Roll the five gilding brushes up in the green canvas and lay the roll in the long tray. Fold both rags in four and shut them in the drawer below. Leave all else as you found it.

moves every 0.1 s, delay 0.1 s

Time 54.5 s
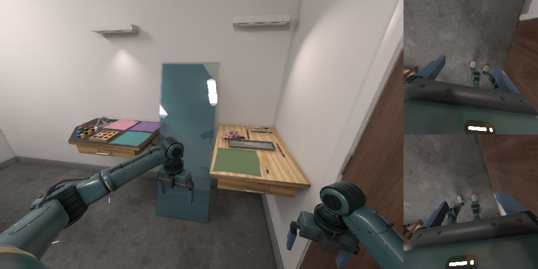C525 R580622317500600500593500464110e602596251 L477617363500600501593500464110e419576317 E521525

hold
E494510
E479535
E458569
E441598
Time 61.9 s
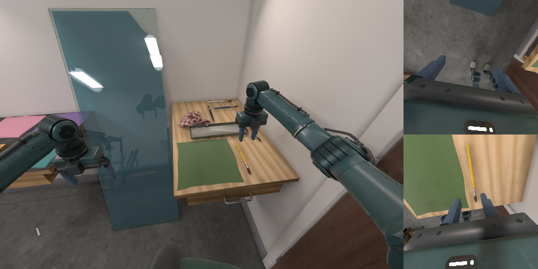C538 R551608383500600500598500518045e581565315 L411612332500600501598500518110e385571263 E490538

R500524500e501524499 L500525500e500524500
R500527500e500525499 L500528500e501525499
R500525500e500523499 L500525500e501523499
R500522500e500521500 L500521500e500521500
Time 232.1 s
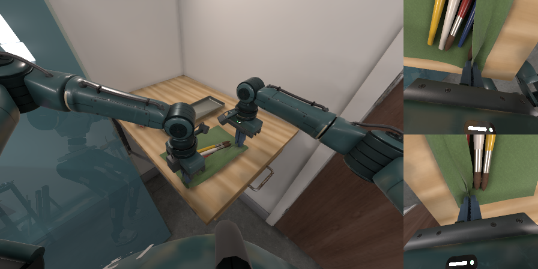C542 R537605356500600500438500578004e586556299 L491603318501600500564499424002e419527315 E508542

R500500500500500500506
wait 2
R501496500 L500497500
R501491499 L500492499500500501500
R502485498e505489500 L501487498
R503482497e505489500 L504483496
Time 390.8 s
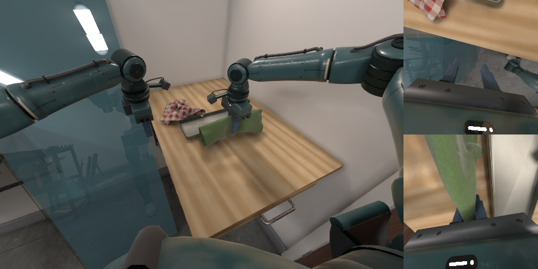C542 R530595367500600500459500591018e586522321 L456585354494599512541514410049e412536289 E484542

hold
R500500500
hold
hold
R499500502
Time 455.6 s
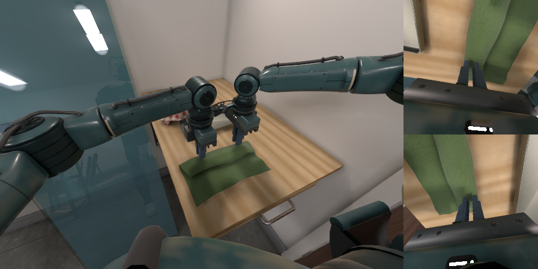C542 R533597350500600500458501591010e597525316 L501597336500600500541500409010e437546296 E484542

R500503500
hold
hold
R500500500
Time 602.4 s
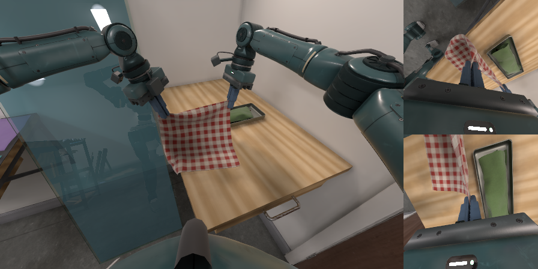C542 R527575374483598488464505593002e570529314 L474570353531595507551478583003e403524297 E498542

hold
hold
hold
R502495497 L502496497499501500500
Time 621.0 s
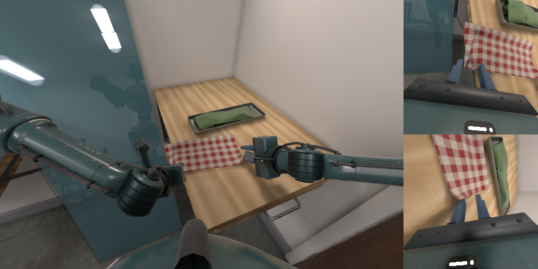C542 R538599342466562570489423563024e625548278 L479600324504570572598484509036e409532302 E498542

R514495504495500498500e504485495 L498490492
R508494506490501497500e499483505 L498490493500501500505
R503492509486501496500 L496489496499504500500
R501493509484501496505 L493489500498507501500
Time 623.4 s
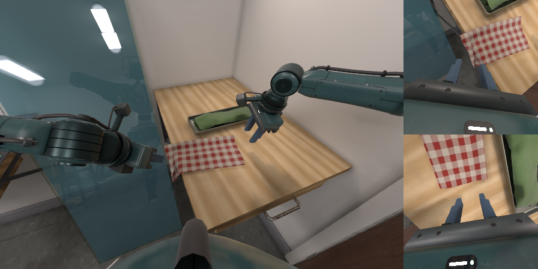C542 R543590352483597518483479596039e611531296 L468585324525580554591500458041e386516278 E498542

L502504499502516509500
L501504499502516509496
L501505499502516509500e502500502
L501505499502516509500e500504502
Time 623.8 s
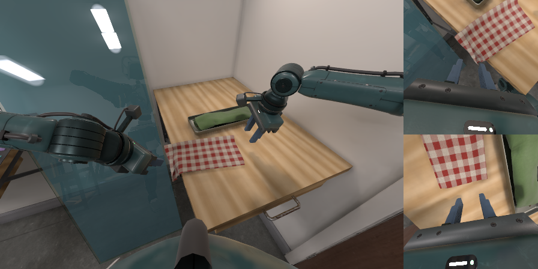C542 R543590352483597518483479596039e611531296 L469587324527582551577513438037e387513278 E498542

L501504499502516509500e500503502
L500504499502516509497e502502502
L501504498502516509500e501500502
L501505498501516509500e502502503
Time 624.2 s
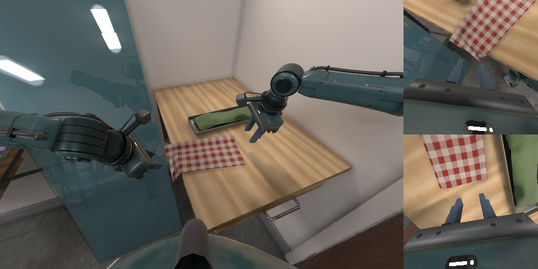C542 R543590352483597518483479596039e611531296 L469589323527584547558525422034e387515279 E498542

L501505499501516510500e502500504
L500505499502516510497e505497504
L501504499502516509500e503500504
L501504499502516509500e501504504
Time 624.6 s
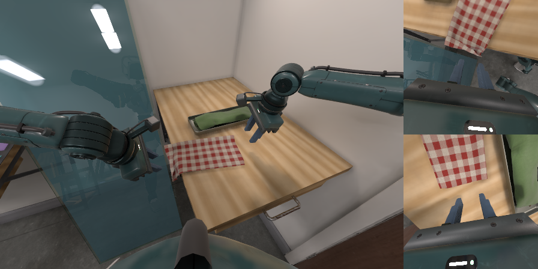C542 R543590352483597518483479596039e611531296 L470590323526587543535533412031e389514281 E498542

L500505499502516508500
L501505499502516508500
L502506499503517507500
L503507500504517507497
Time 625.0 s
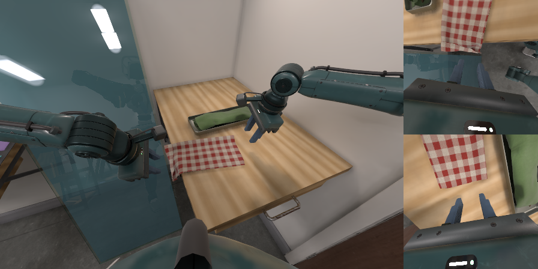C542 R543590352483597518483479596039e611531296 L470593323525588540509539408031e390515282 E498542

L502507500503517506500e501505503
L502507500503517506500e497509502
L502507499503517506500e500508503
L502507500503517506500e501502503
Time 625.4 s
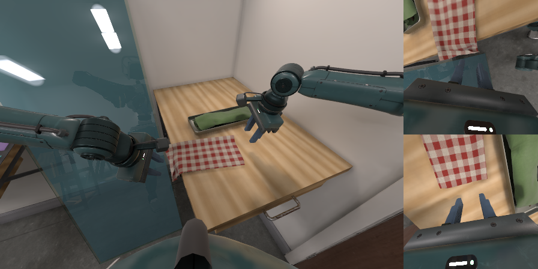C542 R543590352483597518483479596039e611531296 L471596322526589537482543411028e390517284 E498542

L502507500503517506500
L502508500503517506500
L502508499503517506500e502504504
L503507499504518506497e502508504
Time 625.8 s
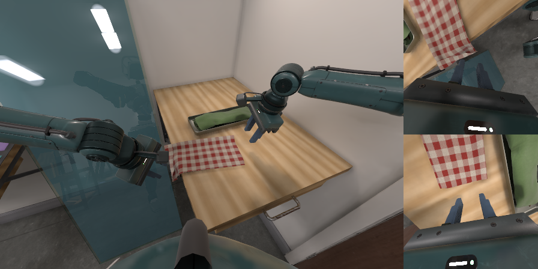C542 R543590352483597518483479596039e611531296 L472599322527590534457543421028e391518285 E498542

L502507500504517506500e502506504
L502507500503517506500e504502504
L502507500503517506500e503504504
L502508500503517506500e501508504
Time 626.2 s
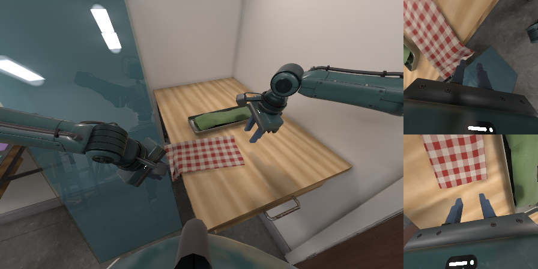C542 R543590352483597518483479596039e611531296 L473602322528591532435542437025e392520287 E498542

L501508499503517506500e502506504
L502507499503518506500
L502507500504518506500
L502507500503516506500e504503505
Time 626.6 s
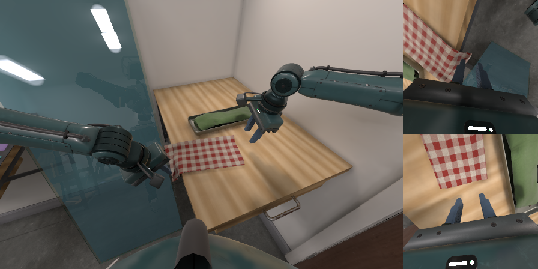C542 R543590352483597518483479596039e611531296 L474605322527592529418538458025e394521289 E498542

L501506500502513505500e503507504
L501504500502510504500e500507502
hold
hold
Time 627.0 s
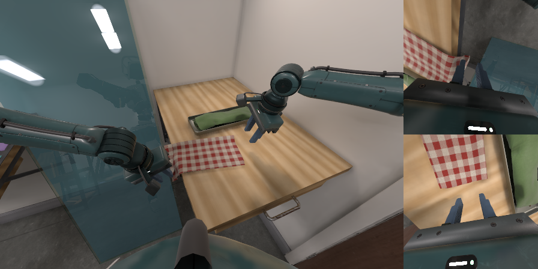C542 R543590352483597518483479596039e611531296 L474607322526592528410534471025e394523290 E498542

L500500500500500500500
L500500500
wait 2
L501502501
L501506502
L502510503
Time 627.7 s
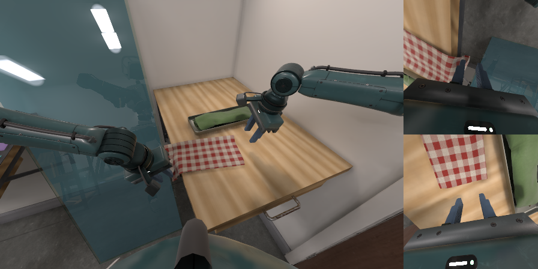C542 R543590352483597518483479596039e611531296 L474607322526592528410534471025e395524291 E498542

L503512503
L503513504
L503513504
L503513504
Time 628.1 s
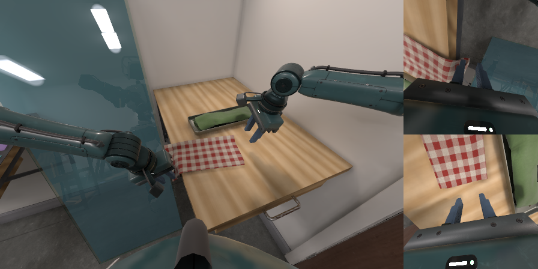C542 R543590352483597518483479596039e611531296 L475613324526592528410534471025e397527293 E498542

L503512504
L502510503
L502507502
L501504501
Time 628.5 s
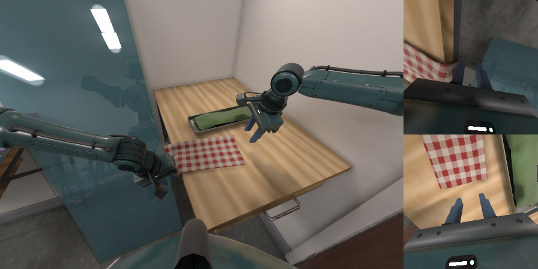C542 R543590352483597518483479596039e611531296 L476617325526592528410534471025e399530295 E498542

hold
hold
hold
L501500501500501500494
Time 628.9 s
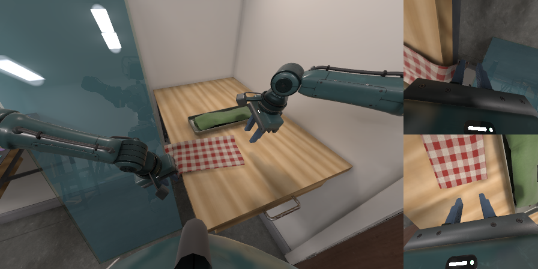C542 R543590352483597518483479596039e611531296 L477618325526592528410534471025e399530295 E498542

hold
L502499501500500500494
L502499501
L503498501500500500495
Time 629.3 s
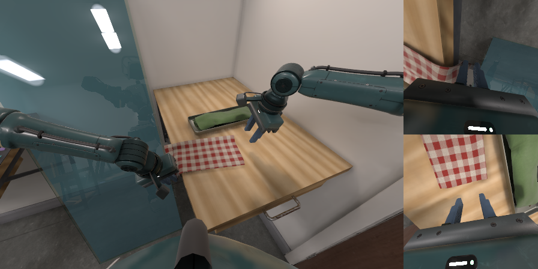C542 R543590352483597518483479596039e611531296 L477618326526592528410534472014e399530295 E498542

L503499501
L503499501500500500497
L503499501
L503499501500500500497
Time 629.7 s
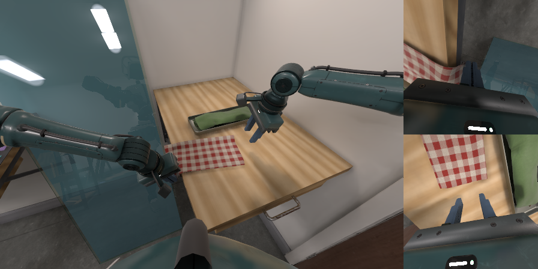C542 R543590352483597518483479596039e611531296 L479617326526592528410534472002e400530296 E498542

hold
L501500500
L500500500500500500504
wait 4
L499496499501501497500
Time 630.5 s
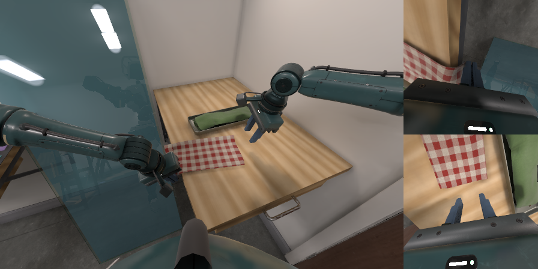C542 R543590352483597518483479596039e611531296 L479617326526592528410534472002e401530296 E498542

L498491499502501493500
L497484498503501488500
L497480497505501485500
L496478497506501484500
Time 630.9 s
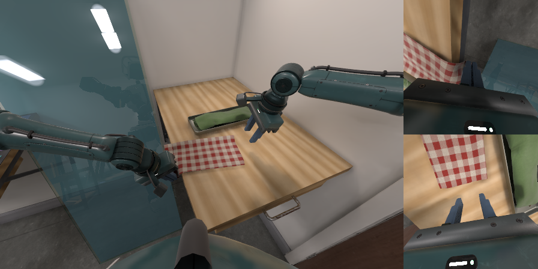C542 R543590352483597518483479596039e611531296 L478612326538588530415545474002e392531289 E498542

L496478497505501484500
L497477498502499485500
L499476499499496486500
L501475499496494487500
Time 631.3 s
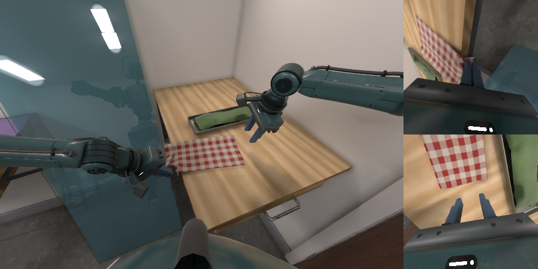C542 R543590352483597518483479596039e611531296 L477603325555576535427564477002e382532278 E498542

L502475499495492488500
L502475500494492488500
L502476499494492488500
L502479500495494490500e496495491
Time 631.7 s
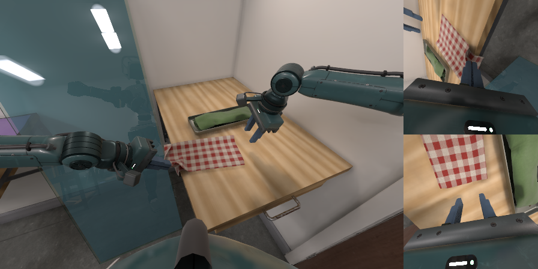C542 R543590352483597518483479596039e611531296 L477592324564567537443574465002e378531272 E498542

L501486500497495493500
L500493500
hold
hold
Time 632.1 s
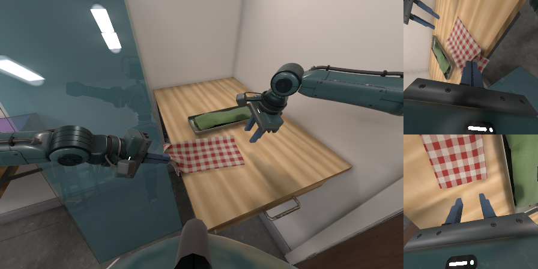C542 R543590352483597518483479596039e611531296 L478587324568563538451577459002e377530270 E498542

hold
hold
R498499498499500503500 L502493502497498499500
R496497497498501506500 L503485503495495497500
R494495495498502509500 L505476505492492495500
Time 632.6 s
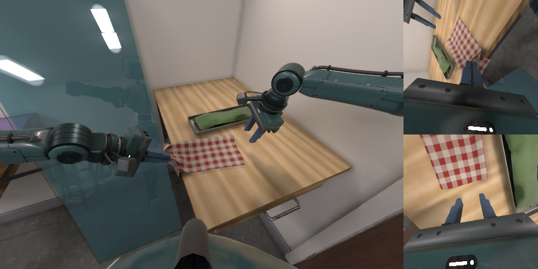C542 R543589351480596517483479596039e612531295 L478585325568563538453576456002e378529270 E498542

R492494493498502511500 L506470507491490494500
R491493492498502513500 L507467508489489494500
R491493492497502513500 L507466508489489494500
R491492493497502513500 L507466508489489494500e505482503
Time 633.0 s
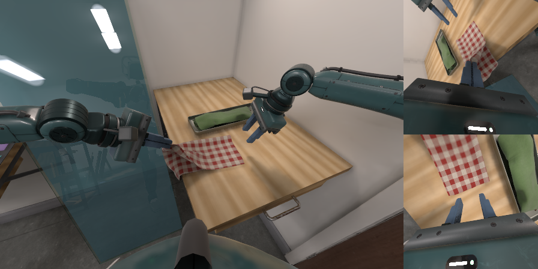C542 R539586348463592515490481598039e616534291 L481571328567563539469571437002e379524271 E498542

R490492493497502513500 L507467508489489493500
R491492493497502513500 L507466507489489493500
R491493492497501513497 L506466506489489493500
R491492492497502513497 L506465506489489493500
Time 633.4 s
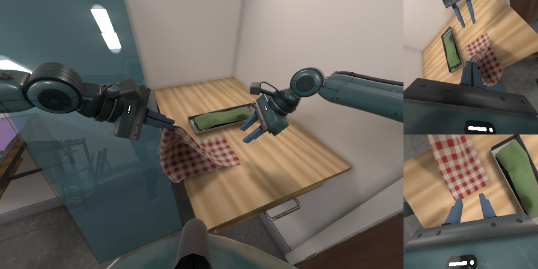C542 R535583345447584512496484599036e619537288 L484557331567563539487562423002e381518272 E498542

R491492493497502513500 L506466506489489492500
R492491494497502513500 L506466506489490492500e507484501
R492492493497502513500 L506466506489490492500e507484501
R492491492498502513500 L506465505489490492500
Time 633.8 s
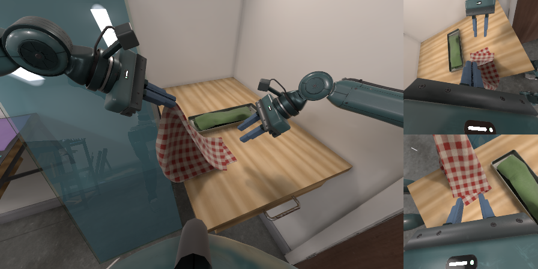C542 R532579342433573511502488599036e622540284 L486542333568561539506549413002e384512273 E498542

R491491492498502514500 L506466505489489492500
R491491493497502513500 L505466505490490493500
R492491493497502513500e505505492 L505465504490491494500
R492491494497502513500e505504492 L503465503492493495500
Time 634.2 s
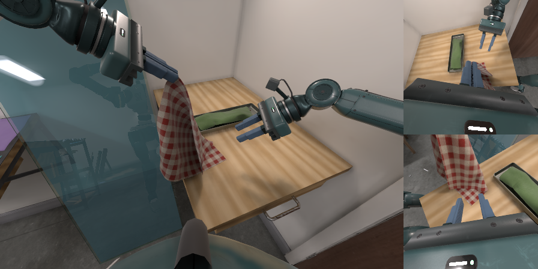C542 R528576339420559510507492599036e625543280 L488528335569561540523534409002e387506274 E498542

R492491493497502513500 L501465501493494495500
R492491493497502513500 L500465500494494496500e507486497
R493491493498502513500 L500466500494495497500e508484496
R494492495498501511500 L500472500496496497500
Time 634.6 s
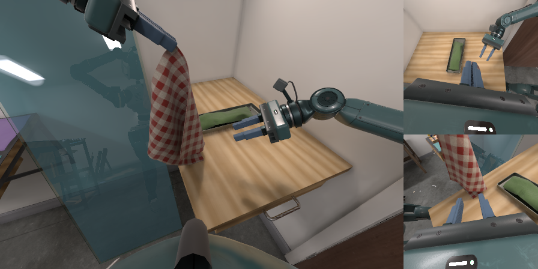C542 R525572336411544511511498599036e626546277 L489513335569560540532524408002e391500273 E498542

R496494496498501508500 L500480501497497498500
L499490501
hold
hold
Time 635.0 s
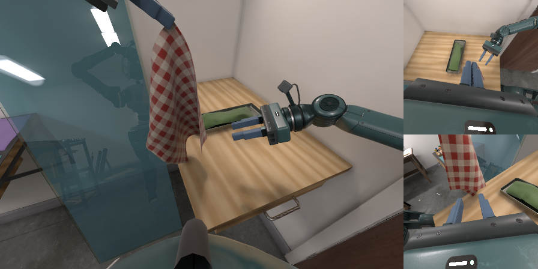C542 R524570335408538511512501599036e627547276 L488508335569560540535521409002e392498273 E498542

hold
L500500500
R499500500
hold
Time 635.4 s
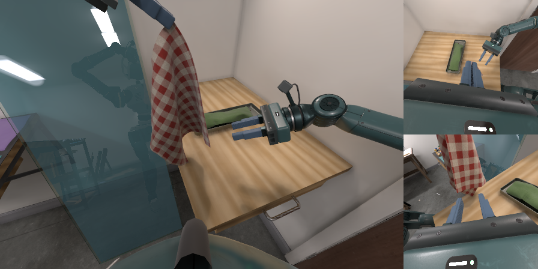C542 R524570335408538511512500599036e627547276 L488508335569560540535521409002e392498273 E498542

hold
hold
hold
hold
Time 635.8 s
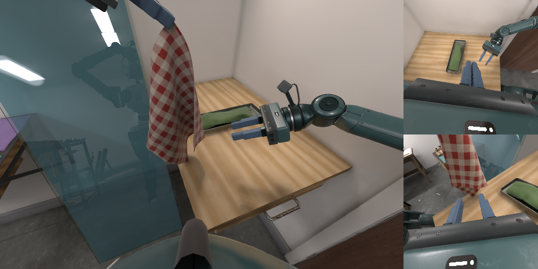C542 R524570335408538511512500599036e627547276 L489508335569560540535521409002e392498273 E498542

hold
hold
hold
hold
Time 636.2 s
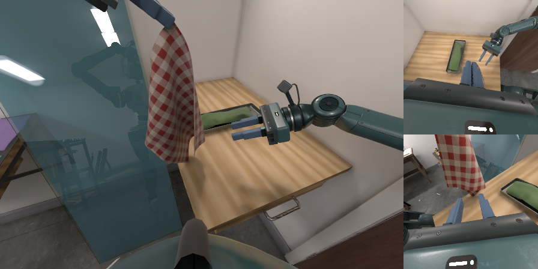C542 R524570335408538511512500599036e627547276 L489508335569560540535521409002e392498273 E498542

hold
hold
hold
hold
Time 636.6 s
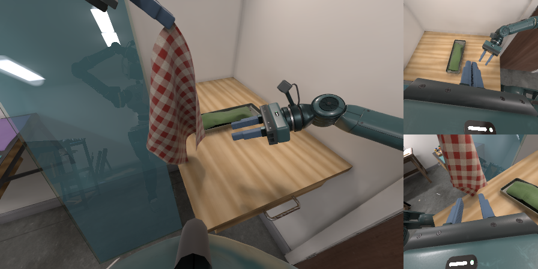C542 R524570335408538511512500599036e627547276 L489508335569560540535521409002e392498273 E498542

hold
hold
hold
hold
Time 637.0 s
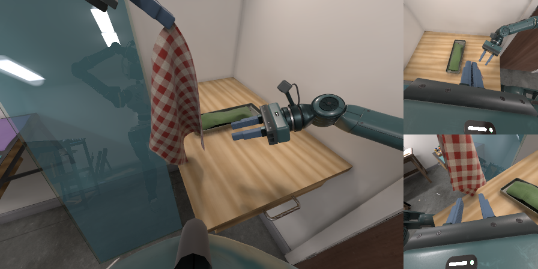C542 R524570335408538511512500599036e627547276 L489508335569560540535521409002e392498273 E498542

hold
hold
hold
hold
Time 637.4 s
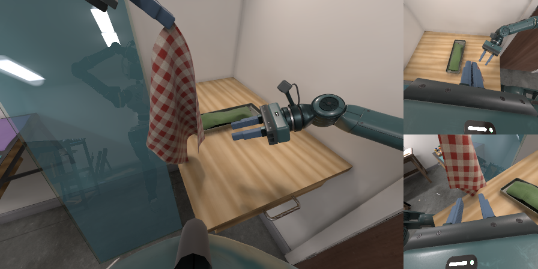C542 R524570335408538511512500599036e627547276 L489508335569560540535521409002e392498273 E498542

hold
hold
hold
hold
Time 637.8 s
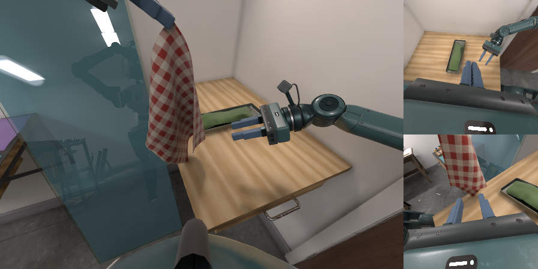C542 R524570335408538511512500599036e627547276 L489508335569560540535521409002e392498273 E498542

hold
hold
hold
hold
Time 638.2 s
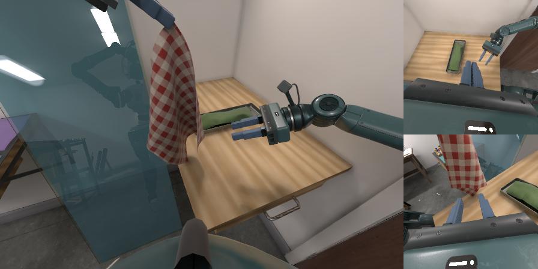C542 R524570335408538511512500599036e627547276 L489508335569560540535521409002e392498273 E498542

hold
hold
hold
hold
